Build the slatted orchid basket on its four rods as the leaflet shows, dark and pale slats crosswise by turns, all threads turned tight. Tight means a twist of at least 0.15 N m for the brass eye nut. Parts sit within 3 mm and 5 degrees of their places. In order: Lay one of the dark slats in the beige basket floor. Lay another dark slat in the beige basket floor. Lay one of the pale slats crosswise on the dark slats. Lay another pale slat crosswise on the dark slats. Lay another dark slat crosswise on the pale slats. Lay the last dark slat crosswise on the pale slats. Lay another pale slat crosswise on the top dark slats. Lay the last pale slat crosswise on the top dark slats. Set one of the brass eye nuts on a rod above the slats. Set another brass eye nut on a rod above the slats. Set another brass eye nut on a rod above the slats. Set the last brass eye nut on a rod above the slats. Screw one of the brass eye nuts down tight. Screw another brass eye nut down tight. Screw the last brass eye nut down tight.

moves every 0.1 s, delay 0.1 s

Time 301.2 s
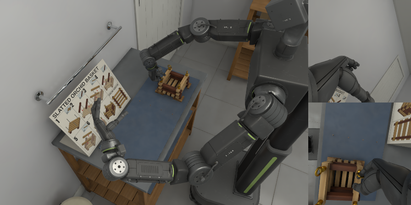C553 R514770496572555543451583474006t513526604i513553605m505536562r492534556l482533550e558692499 L466676375537484592590530469081t513510603i518411604m503411605r489410602l476412586e540719340

R502500502
hold
hold
R501500501
R499499500i499504500
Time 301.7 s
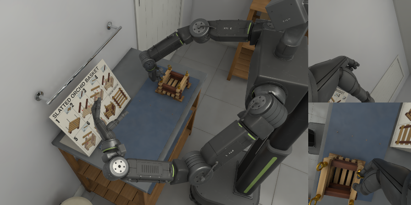C553 R514769497569553548455584471006t513526604i513554606m505536562r492534556l482533550e557692497 L467676375537484592590530469081t513510603i518411604m503411605r489410602l476412586e540719340

R499499499i499503500
R498499498
R496499496e496502485
R494498494e494502479
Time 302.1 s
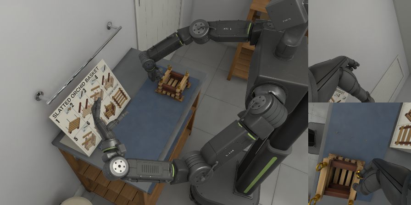C553 R513769496569553549455585471006t513526604i513554605m505536562r492534556l482533550e557693495 L467676375537484592590530469081t513510603i518411604m503411605r489410602l476412586e540719340

R493497493i499503501e493501476
R492496492e493503474
R494496494i500501500
Ri500498500
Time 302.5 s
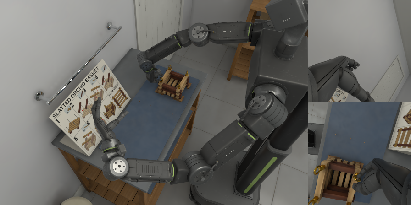C553 R510769494569553549455585471007t513526604i512556606m505536562r492534556l482533550e555692490 L466676375537484592590530469081t513510603i518411604m503411605r489410602l476412586e540719340

Ri501497499
hold
hold
hold
